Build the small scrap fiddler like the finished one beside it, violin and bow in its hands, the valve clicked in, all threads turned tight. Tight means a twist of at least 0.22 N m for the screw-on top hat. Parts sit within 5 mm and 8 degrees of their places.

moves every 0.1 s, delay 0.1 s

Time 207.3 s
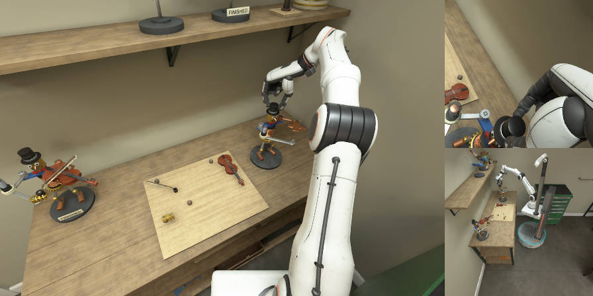C545 R556620439502600499415502552017t520539677i523591678m510563598r486559589l469557580e558564327 E500545

Rt501496500i499504500
Rt497497500i504503500
Rt489500500i512500500
Rt482506500i518494500
Rt481510500i518490500
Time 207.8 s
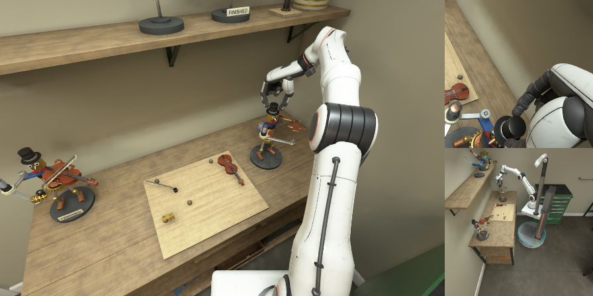C545 R556620438502600499415502552022t514535677i530594678m510563598r486559589l469557580e558564327 E500545

Rt489511499i510490499
Rt499511499i500490498
Rt507512499i494489497
Rt509511499i493489497
Rt510506500i495493498
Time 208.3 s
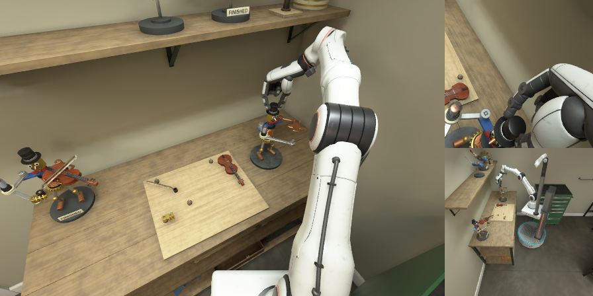C545 R556620438502600499415502552002t502548676i541581677m510563598r486559589l469557580e558564327 E500545

Rt510505500i494494498
Rt511505499i493495497
Rt513505498i492495497
Rt514506498i491494497
Rt515507498i491493497
